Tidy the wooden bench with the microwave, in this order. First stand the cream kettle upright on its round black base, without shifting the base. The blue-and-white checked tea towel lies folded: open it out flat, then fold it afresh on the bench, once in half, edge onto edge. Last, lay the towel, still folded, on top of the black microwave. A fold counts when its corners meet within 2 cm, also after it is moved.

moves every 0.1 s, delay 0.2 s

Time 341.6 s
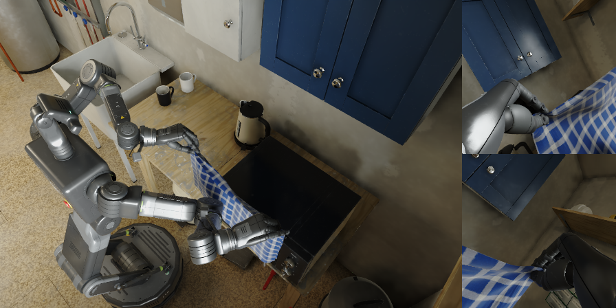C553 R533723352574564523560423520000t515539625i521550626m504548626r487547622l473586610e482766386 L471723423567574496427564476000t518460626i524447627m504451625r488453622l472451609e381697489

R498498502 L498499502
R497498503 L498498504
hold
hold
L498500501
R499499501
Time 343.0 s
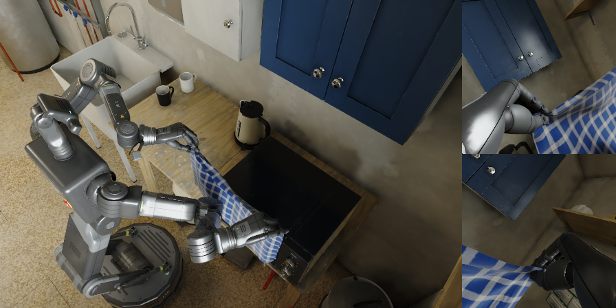C553 R533723353574564523560423520000t515539625i521550626m504548626r487547622l473586610e482766386 L471723424567574496427564476000t518460626i524447627m504451625r488453622l472451609e381697489

R500493502499499501500 L499497501e497494494
R500488503 L500496502e496492494
R500484503499499501500 L500495503e495492494
R501480504498499501500 L501494503e495492494
R501477505498498501500 L501493504e495493495
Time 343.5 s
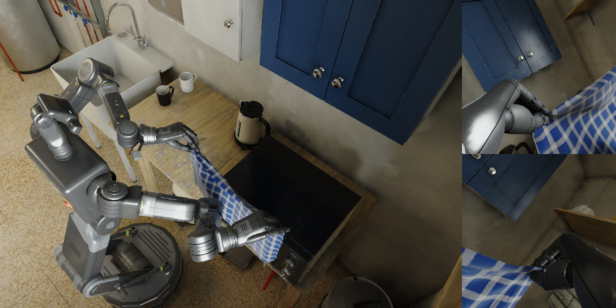C553 R533721353573565523561424521000t515539625i521550626m504548626r487547622l473586610e482764385 L471722424567574496427564476000t518460626i524447627m504451625r488453622l472451609e379695488

R502475506499498502500 L501492504499501499500e495492495
R502476505499498502500 L501492504e495493495
R502478505499498501500 L501494504e497496496
R501481504499499500500 L500494503
R500485503499499500500 L500496502
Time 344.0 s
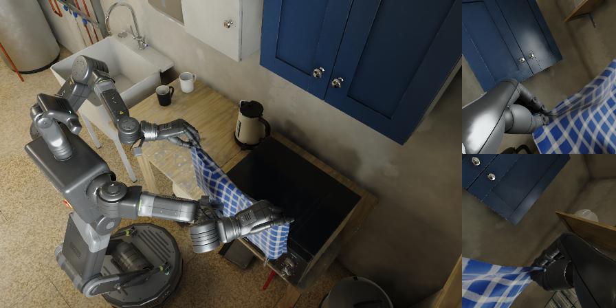C553 R535710355570568523563427525000t515539625i521550626m504548626r487547622l473586610e483756380 L473719425567574495427565476000t518460626i524447627m504451625r488453622l472451609e376690487

R500490503 L500496502
hold
R499498501500500500500
hold
hold
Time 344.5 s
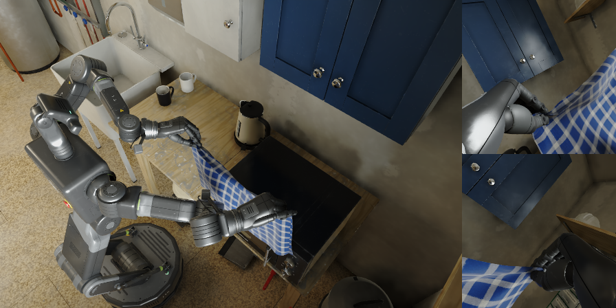C553 R535704356569569523563427527000t515539625i521550626m504548626r487547622l473586610e483752378 L473717426567574495427565476000t518460626i524447627m504451625r488453622l472451609e375690487

R499498501
hold
hold
hold
hold
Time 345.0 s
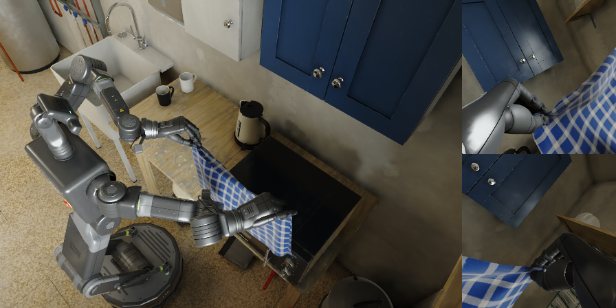C553 R536704356569569523563427527000t515539625i521550626m504548626r487547622l473586610e483752378 L473717426567574494427565476000t518460626i524447627m504451625r488453622l472451609e375690487

hold
hold
hold
hold
hold
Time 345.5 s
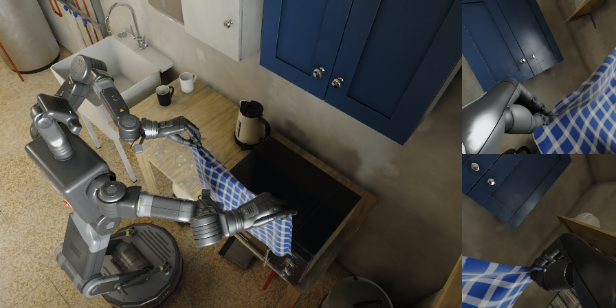C553 R536704356569569523563427527000t515539625i521550626m504548626r487547622l473586610e483752378 L473717426567574494427565476000t518460626i524447627m504451625r488453622l472451609e375690487

R500500503 L500500502
R502500505499499501500 L501501503
R506502508498498502500 L503502505
R509503510498498502500 L505503507
R512504513498498502500e501499506 L507505510499501501500
R514505516497497503500 L509506512
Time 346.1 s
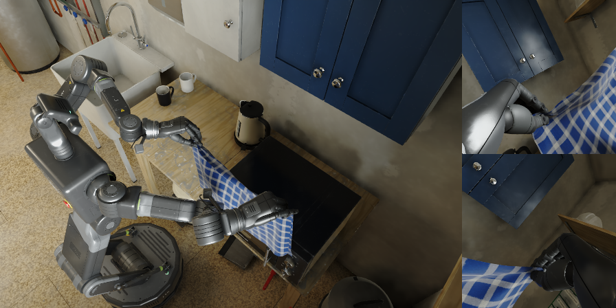C553 R537705358568570523564429529000t515540625i521550626m504548626r487547622l473586610e483752378 L474718426567574494427565476000t518460626i524447627m504451625r488453622l472451609e376691488

R517507519496496504500 L511507514
R519508521496496505500 L512508514
R519509521496496505500 L512509514
R519511520497496504500 L512511515499501500500
R519513520497497504500 L512511515
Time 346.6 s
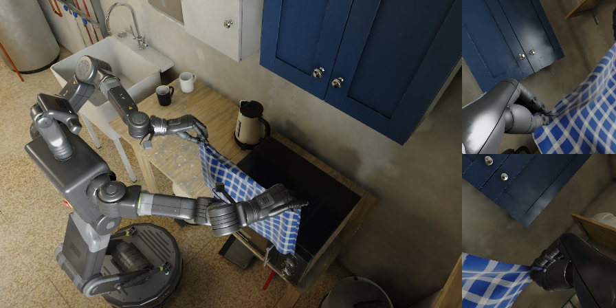C553 R546710367561576523567436537000t515540625i521550626m504549626r487547622l473586610e483752381 L480722433567574493427564476000t518460626i524447627m504451625r488453622l472451609e379695492

R519514521497497504500 L512512516e511520510
R518516521496497504500 L512514516e511521510
R518518520497497503500 L513516515499501500500e510520508
R517520520497497503500 L513516515e510522509
R517521519497498503500 L512516515e511527511
